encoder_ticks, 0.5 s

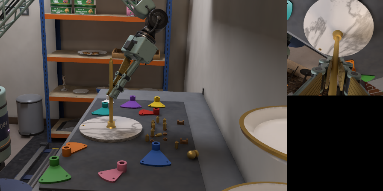R joints 5 40 93 -24 76 151, 696 -198 950, -47 -35 -81, 59 -81 1, 15. Torso joints 19. Base. Camera 853 -1413 1293, -3 96 -28, 100 4 3
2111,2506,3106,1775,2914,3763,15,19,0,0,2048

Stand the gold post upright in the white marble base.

2112,2507,3104,1780,2913,3757,36,19,0,0,2048
